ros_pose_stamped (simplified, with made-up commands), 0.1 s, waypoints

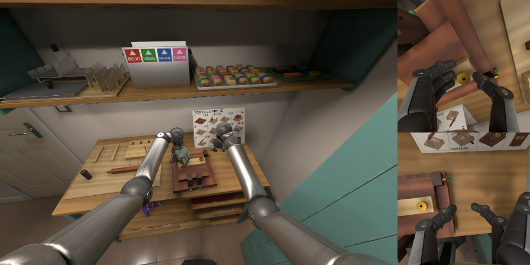R 700 -133 173, 30 -4 -95, 14 -99 8, 27, tips 0 -23 145, 23 101 130, 0 22 147, -23 101 131. L 653 114 112, -1 1 -100, 42 91 0, 34, tips 0 27 145, 23 -24 147, 0 -25 147, -23 -25 147. Base. Head 0 41. Camera 141 0 811, 75 0 -66, 0 -100 0
right_pose: {position: {x: 0.7004, y: -0.1328, z: 0.1731}, orientation: {x: 0.986, y: 0.074, z: 0.148, w: 0.031}}
right_gripper: {position: 0.0274}
right_thumb: {thumb_x: 0.0000, thumb_y: -0.0234, thumb_z: 0.1450}
right_index: {index_x: 0.0230, index_y: 0.1013, index_z: 0.1304}
right_middle: {middle_x: 0.0000, middle_y: 0.0217, middle_z: 0.1470}
right_ring: {ring_x: -0.0230, ring_y: 0.1010, ring_z: 0.1306}
left_pose: {position: {x: 0.6530, y: 0.1142, z: 0.1118}, orientation: {x: -0.212, y: -0.977, z: -0.003, w: 0.004}}
left_gripper: {position: 0.0338}
left_thumb: {thumb_x: 0.0000, thumb_y: 0.0266, thumb_z: 0.1452}
left_index: {index_x: 0.0230, index_y: -0.0240, index_z: 0.1465}
left_middle: {middle_x: 0.0000, middle_y: -0.0249, middle_z: 0.1467}
left_ring: {ring_x: -0.0230, ring_y: -0.0248, ring_z: 0.1467}
base: {forward: 0.0000, left: 0.0000, turn_left: 0.000}
head: {pan: -0.001, tilt: 0.717}

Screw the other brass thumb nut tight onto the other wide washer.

right_pose: {position: {x: 0.7007, y: -0.1330, z: 0.1732}, orientation: {x: 0.985, y: 0.074, z: 0.150, w: 0.033}}
right_gripper: {position: 0.0272}
right_thumb: {thumb_x: 0.0000, thumb_y: -0.0236, thumb_z: 0.1449}
right_index: {index_x: 0.0230, index_y: 0.1031, index_z: 0.1286}
right_middle: {middle_x: 0.0000, middle_y: 0.0218, middle_z: 0.1469}
right_ring: {ring_x: -0.0230, ring_y: 0.1026, ring_z: 0.1290}
left_pose: {position: {x: 0.6525, y: 0.1091, z: 0.1113}, orientation: {x: 0.135, y: -0.991, z: -0.008, w: 0.004}}
left_gripper: {position: 0.0344}
left_thumb: {thumb_x: 0.0000, thumb_y: 0.0268, thumb_z: 0.1449}
left_index: {index_x: 0.0230, index_y: -0.0244, index_z: 0.1467}
left_middle: {middle_x: 0.0000, middle_y: -0.0255, middle_z: 0.1465}
left_ring: {ring_x: -0.0230, ring_y: -0.0250, ring_z: 0.1466}
base: {forward: 0.0000, left: 0.0001, turn_left: 0.000}
head: {pan: -0.006, tilt: 0.718}
